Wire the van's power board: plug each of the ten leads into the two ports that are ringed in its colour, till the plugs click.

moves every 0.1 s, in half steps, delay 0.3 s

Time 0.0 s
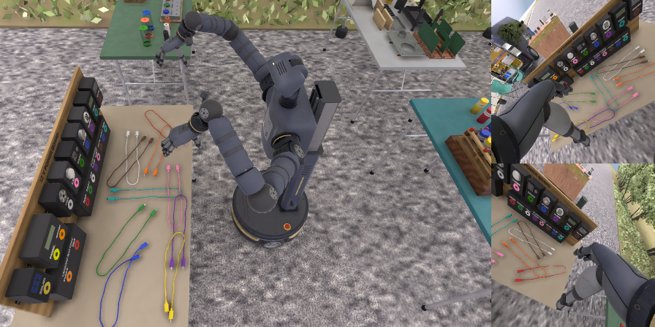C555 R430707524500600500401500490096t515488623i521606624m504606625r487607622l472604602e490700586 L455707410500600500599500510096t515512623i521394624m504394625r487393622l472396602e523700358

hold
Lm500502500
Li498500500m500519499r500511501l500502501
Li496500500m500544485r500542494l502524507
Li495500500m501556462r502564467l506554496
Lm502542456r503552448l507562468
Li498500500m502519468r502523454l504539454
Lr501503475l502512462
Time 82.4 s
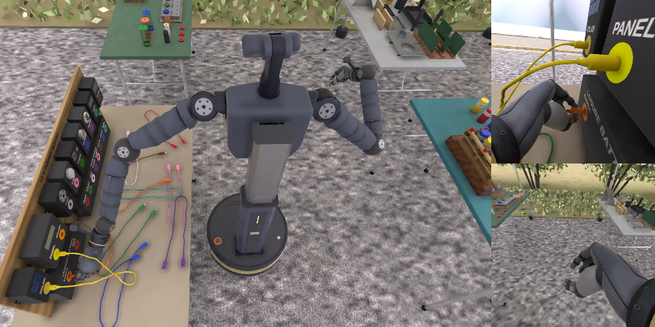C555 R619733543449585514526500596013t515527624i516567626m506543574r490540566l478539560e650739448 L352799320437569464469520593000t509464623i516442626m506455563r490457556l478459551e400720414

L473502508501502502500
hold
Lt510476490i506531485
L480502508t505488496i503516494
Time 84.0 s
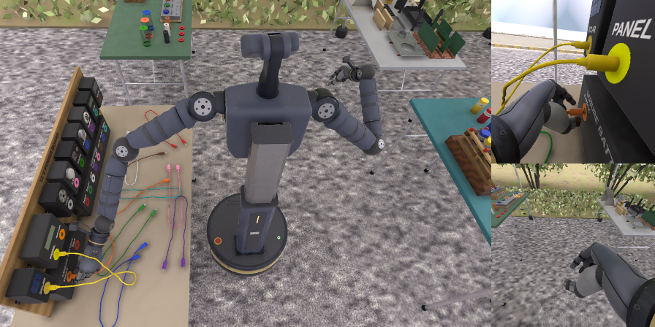C555 R618733543449585514526500596013t515527624i516567626m506543574r490540566l478539560e650739448 L352799320437569463467519592013t513473624i515432626m506457569r490459562l479461556e400720415

L502504499500512502500m500500502r500500502l500500502
L505506497499518504500m500500502
L507506497499522504500m500500502
L507506497499524504500
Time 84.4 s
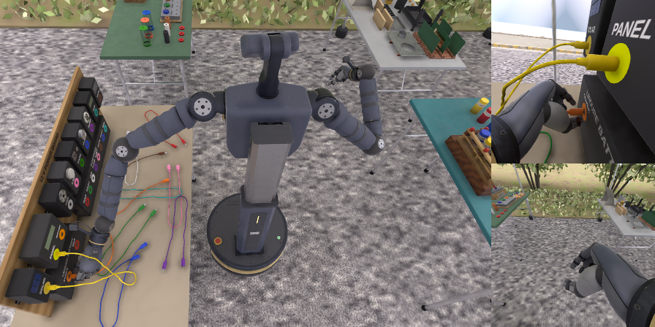C555 R618733543449585514526500596013t515527624i516567626m506543574r490540566l478539560e650739448 L352799320436568464468519593014t514473625i515432626m506457571r490460565l479461558e400720414

L504506499499520504500m500499502
L502504499500516502500
L500502500500510502500
hold
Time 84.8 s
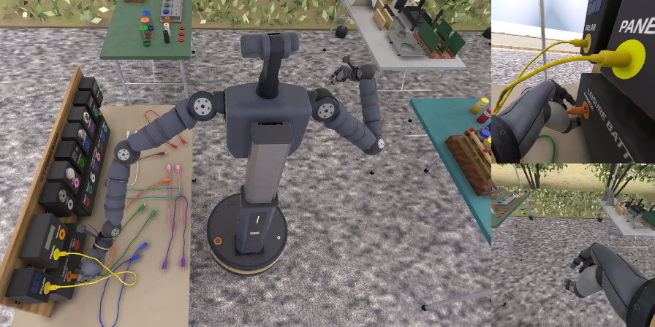C555 R618733543449585514526500596013t515527624i516567626m506543574r490540566l478539560e650739448 L353800320430566473482519596013t515473625i515432626m506457573r490460566l478461559e402721411

hold
L502500500t500498500i500502500
Lt500494500i501507500
hold
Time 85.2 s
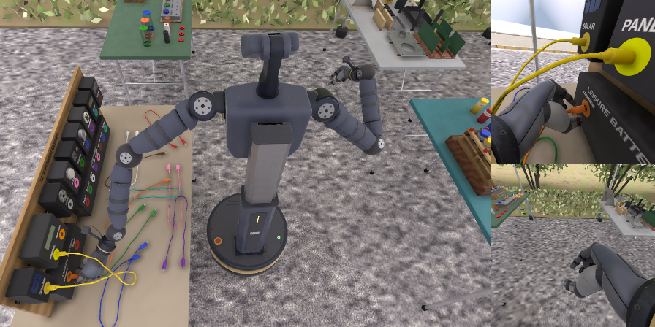C555 R618733543449585514526500596013t515527624i516567626m506543574r490540566l478539560e650739448 L353800320427565479489520597014t515473625i515432626m506456574r490460566l478461559e403722409

Lt500494500i501507500
Lt500495500i501506500
Lt500497500i500503500
Lt501495498i501506498m500500499
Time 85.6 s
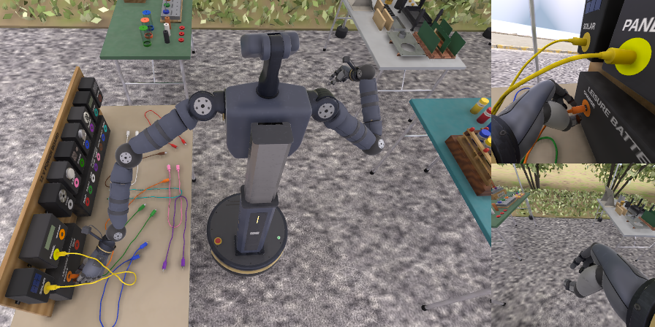C555 R618733543449585514526500596013t515527624i516567626m506543574r490540566l478539560e650739448 L353800320427565479489520597006t515468625i516438626m506456574r490460566l478461559e403722409

Lt501490496i501510496m500500497r500500497l501499498
Lt501486495i502514495
Lm500500497l501499497
L500500500m500500497r500500497
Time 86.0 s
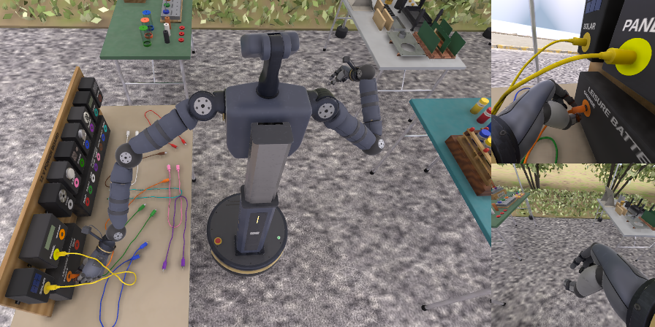C555 R618733543449585514526500596013t515527624i516567626m506543574r490540566l478539560e650739448 L353800320427565478489520597004t515467625i516440626m506456574r490460566l478461559e403722409

Lm500500497l500500498
Lm500500497r500500497l500500498
hold
Lm500500497r500500497l500499498
hold
L500500502
Lm500500497r499499498l500499498
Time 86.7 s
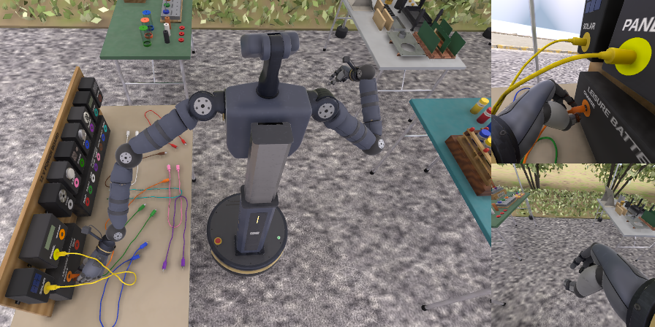C555 R618733543449585514526500596013t515527624i516567626m506543574r490540566l478539560e650739448 L353800320427565478489520597003t515466624i516441626m507456567r491460560l479460554e403722409

hold
hold
L498498501500498500500t502483495i503516494m500499499r500498499
L496498501500494500500t503474490i505525489
L493498503500492502500t504470486i506529485
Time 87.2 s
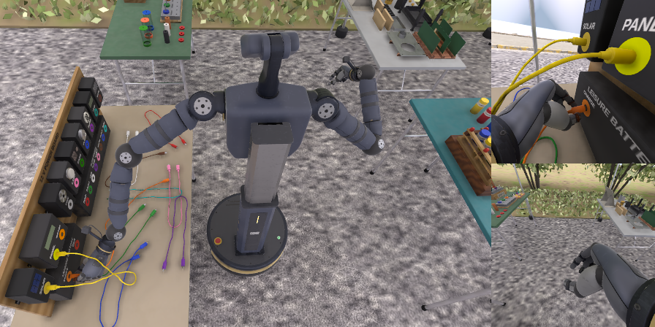C555 R618733543449585514526500596013t515527624i516567626m506543574r490540566l478539560e650739448 L353800320427565478489520597003t515466624i516441626m507456564r490459557l478459552e403722409

L491498502500492502500t504469486i506530485
L487498501500492502500i506531485
L485498501500492502500l500500499
L485498503
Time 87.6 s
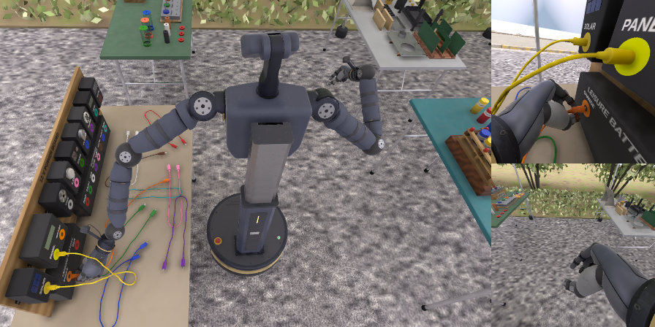C555 R618733543449585514526500596013t515527624i516567626m506543574r490540566l478539560e650739448 L353800320428565476485520597002t514465624i516441626m507455563r490457556l478458552e403722410

hold
hold
L487496503t507471487i506532484
L487494503500500502500
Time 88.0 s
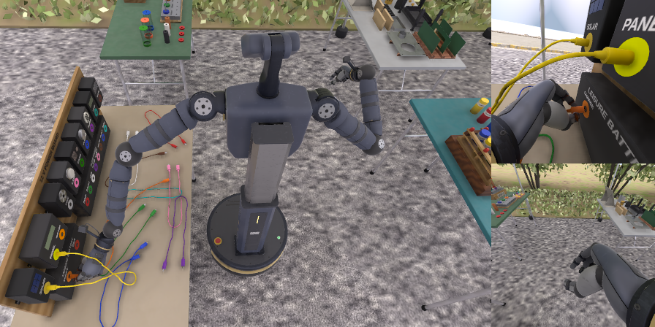C555 R619733543449585514526500596013t515527624i516567626m506543574r490540566l478539560e650739448 L353800320429565472479519596001t512464624i516441626m507455563r490457556l478458551e402722411

L485494503
L483496504500498502500
Lt509471487
hold
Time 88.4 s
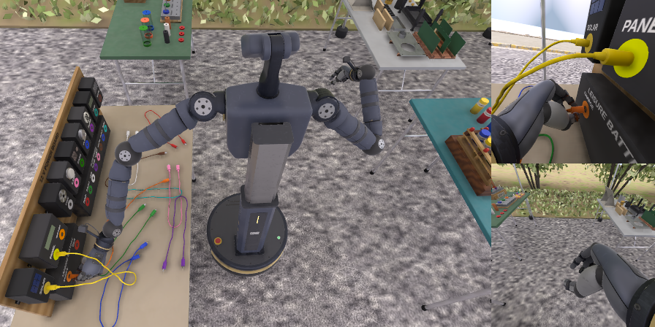C555 R618733543449585514526500596013t515527624i516567626m506543574r490540566l478539560e650739448 L353800320429564471479519596001t512464624i516441626m507455563r490457556l478458551e402722411

hold
L481496504500500502500
L478496505500498502500
L478496507499498504500
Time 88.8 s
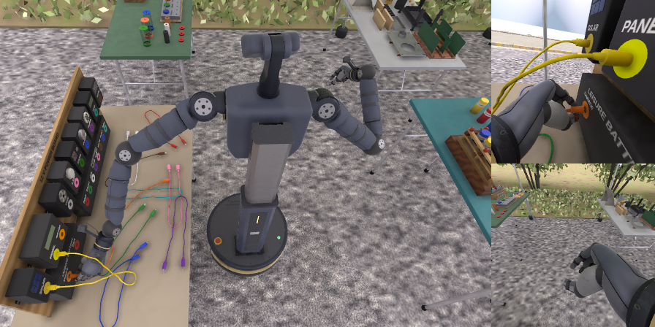C555 R619733543449585514526500596013t515527624i516567626m506543574r490540566l478539560e650739448 L353800320430564470477519595001t512464624i516441626m507455563r490457556l478458551e402722412

L476496507499498504500t511472487i506531484
L476496505
hold
L477496503498502501500
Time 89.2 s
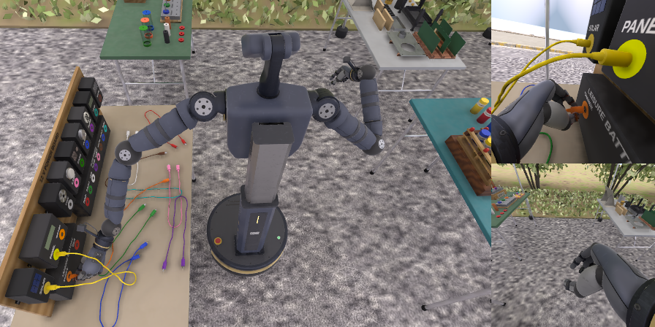C555 R619733543449585514526500596013t515527624i516567626m506543574r490540566l478539560e650739448 L353800321430564468474519595001t512464623i516440626m507455563r490457556l478458551e401722412

hold
hold
L474494504500500502500
L472492506500498502500
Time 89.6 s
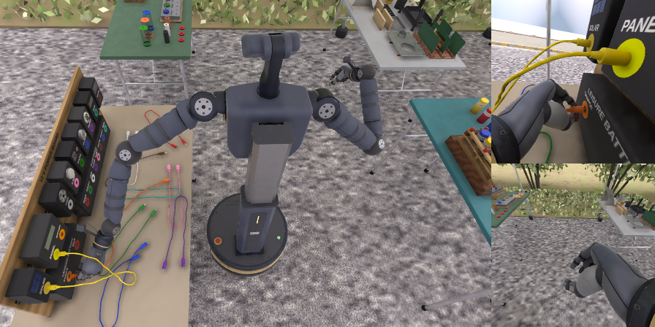C555 R619733543449585514526500596013t515527624i516567626m506543574r490540566l478539560e650739448 L352800321430564467473519594001t512463623i516440626m507455563r490457556l478458551e402722412

L472492506499498504500t507472487
L470494505499498504500
hold
hold
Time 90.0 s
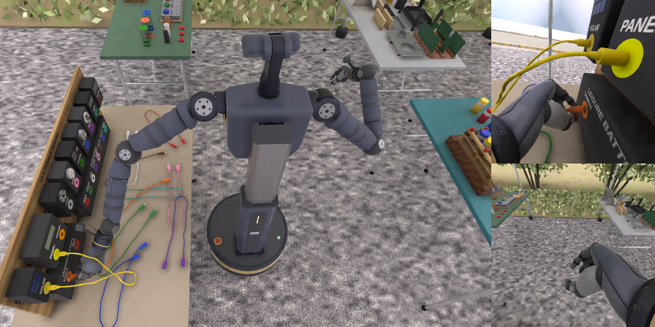C555 R619733543449585514526500596013t515527624i516567626m506543574r490540566l478539560e650739448 L352800321431564466471519594001t511463623i515440626m507455563r490457556l478458551e401722413

hold
hold
L473496508
L473494510
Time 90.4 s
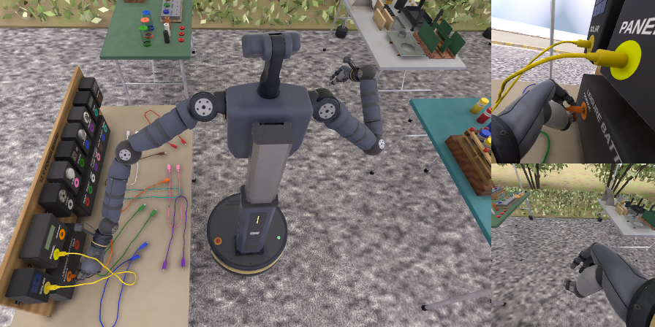C555 R619733543449585514526500596013t515527624i516567626m506543574r490540566l478539560e650739448 L352800320431564465469519593000t508461622i515439626m507455563r490457556l478458551e401722413

L473494510499502504500
L471496510499500504500
hold
hold
hold
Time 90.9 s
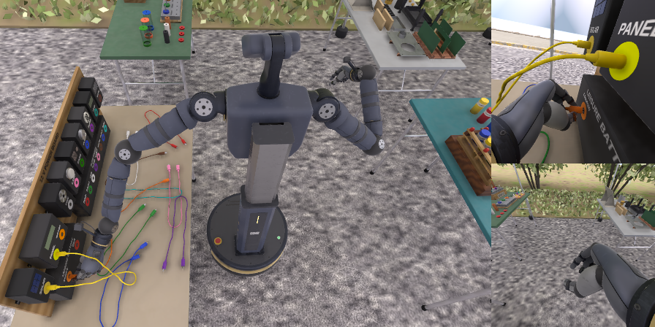C555 R619733543449585514526500596013t515527624i516567626m506543574r490540566l478539560e650739448 L352799321431563464469519593000t508461622i515439626m507455563r490457556l478458551e401722413

L471498510
L471498512500502502500
L468500513500500502500
hold
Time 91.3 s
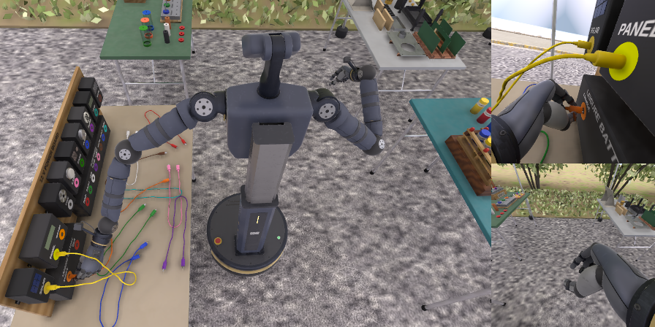C555 R619733543449585514526500596013t515527624i516567626m506543574r490540566l478539560e650739448 L352799321432563463468519593000t508460622i515438626m507455563r490457556l478458551e401722413

hold
hold
L469498511500502502500
L468500513
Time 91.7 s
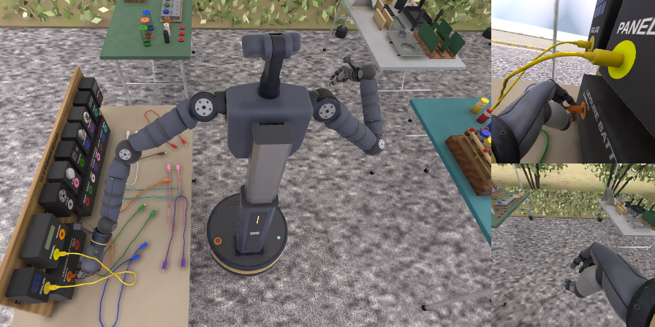C555 R619733543449585514526500596013t515527624i516567626m506543574r490540566l478539560e650739448 L351799321432563462466519592000t508460622i515437626m507455563r490457556l478458551e401722414

L466500513499502504500
L466498513501502504500
hold
L467498511500504502500
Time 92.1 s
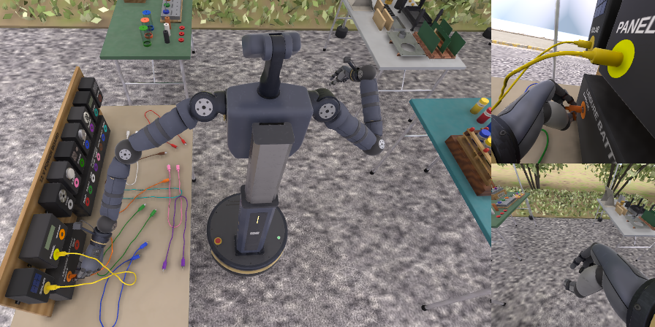C555 R619733543449585514526500596013t515527624i516567626m506543574r490540566l478539560e650739448 L351800321433563461465520592000t508459621i515437626m507455563r490457556l478458551e401722414

hold
hold
L481498504
L490498498500502500500t508477490i506534485
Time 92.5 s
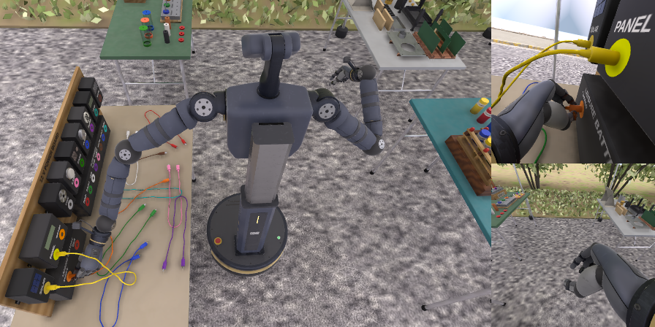C555 R619733543449585514526500596013t515527624i516567626m506543574r490540566l478539560e650739448 L350800322433562460464519591000t509459622i515437626m507455563r490457556l478458551e401722414

L495498495t507485494i505527489m500500502r500501502l500501501
L497498495500500500500t506500500i502510496m500500504r500503504l501502505
L497498495t505511502i500497499m500501506r500502508l501502508
R498500500 L497498495t505512502i500495500m499501508r500501507
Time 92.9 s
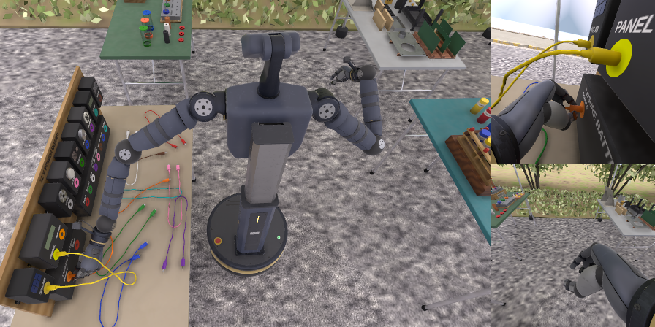C555 R619733543449585514526500596013t515527624i516567626m506543574r490540566l478539560e650739448 L351800321433563460464519591000t510460622i516437626m507455563r490457556l478458551e401722414

Lt505512502i499494500
Lt502506501m500501504r500500502l500500502
Li500499500m500500502r500500502
Lr500500501
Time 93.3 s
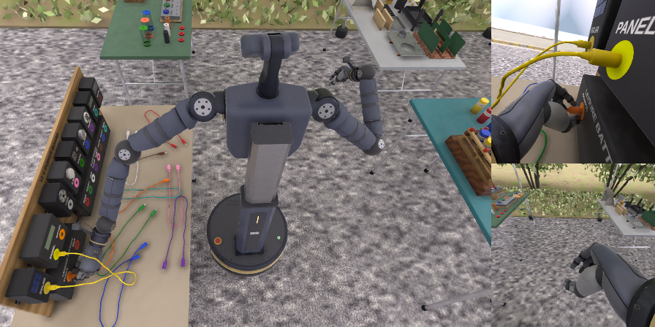C555 R618733543449585514527500596013t515527624i516567626m506543574r490540566l478539560e650739448 L350799321433562461464519591010t515471624i516435626m506456571r490460564l479461558e401722413

L500498502i500501500m500500501
L501492502
L503482503500502502500
R502500500 L509472504500506502500t500499500
L514468511500508502500
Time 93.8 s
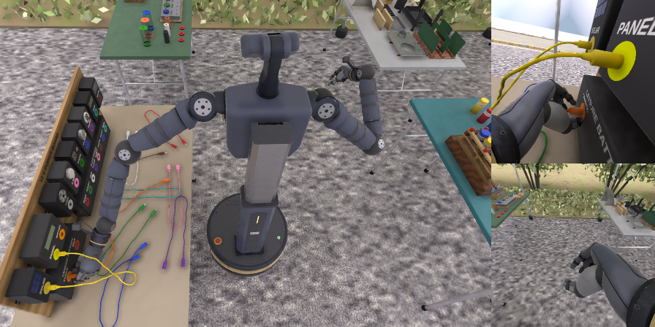C555 R618733543449585514526500596013t515527624i516567626m506543574r490540566l478539560e650739448 L351799320433563460464519591015t515474625i516433626m506456574r490460566l478461560e401722413

L515470532501510504500
L518474556501508504500
L523476586503500507500
L527476609502490509500
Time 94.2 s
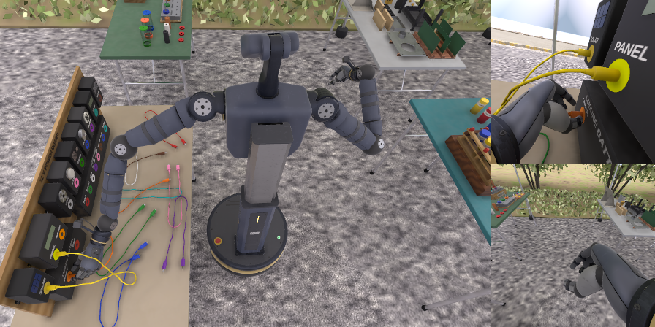C555 R618733543449585514526500596013t515527624i516567626m506543574r490540566l478539560e650739448 L352795321431562462466519592015t516474625i515433625m506457574r490460566l478461560e398717416

L531478622502482509500
R500500500 L534482623503474507500
L537484622503468507500
L539486620503466507500
